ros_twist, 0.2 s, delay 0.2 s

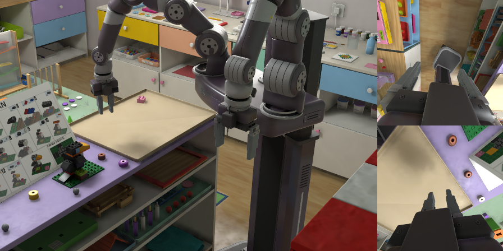R 354 -463 899, 0 1 -100, 99 -12 0, 30. L 302 280 1075, 0 0 -100, 30 -95 0, 94. Base. Camera 1082 1265 1777, -48 -75 -45, -85 53 1

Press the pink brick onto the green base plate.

right_twist: {linear: {x: -0.175, y: -0.154, z: -0.038}, angular: {x: -0.02, y: -0.03, z: -0.42}}
right_gripper: {position: 0.030}
left_twist: {linear: {x: 0.000, y: 0.000, z: 0.000}, angular: {x: 0.00, y: 0.00, z: 0.00}}
left_gripper: {position: 0.094}
cmd_vel: {linear: {x: 0.000, y: 0.000}, angular: {z: 0.00}}
